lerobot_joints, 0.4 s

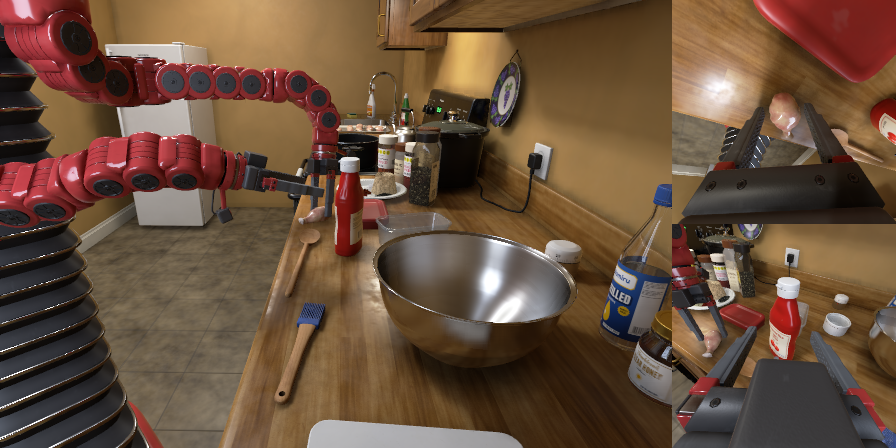R joints -23 13 -24 16 2 -16 -40, 486 474 159, 28 91 -29, 96 -29 0, 80. L joints 112 30 -27 -1 13 -31 -158, 326 652 22, 13 -20 -97, 98 -14 16, 59. Torso joints 739. Camera 1067 -11 374, -67 65 -37, 70 72 0
{"right_j1.pos": -23.0, "right_j2.pos": 12.9, "right_j3.pos": -24.2, "right_j4.pos": 16.4, "right_j5.pos": 2.4, "right_j6.pos": -16.1, "right_j7.pos": -40.1, "right_grip.pos": 100, "left_j1.pos": 112.2, "left_j2.pos": 30.1, "left_j3.pos": -26.8, "left_j4.pos": -1.1, "left_j5.pos": 12.7, "left_j6.pos": -30.6, "left_j7.pos": -157.8, "left_grip.pos": 73, "t1.pos": 739.4}

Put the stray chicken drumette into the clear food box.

{"right_j1.pos": -23.0, "right_j2.pos": 12.9, "right_j3.pos": -24.2, "right_j4.pos": 16.4, "right_j5.pos": 2.4, "right_j6.pos": -16.1, "right_j7.pos": -40.1, "right_grip.pos": 100, "left_j1.pos": 112.3, "left_j2.pos": 30.0, "left_j3.pos": -26.8, "left_j4.pos": -1.0, "left_j5.pos": 12.8, "left_j6.pos": -30.7, "left_j7.pos": -158.1, "left_grip.pos": 68, "t1.pos": 739.4}
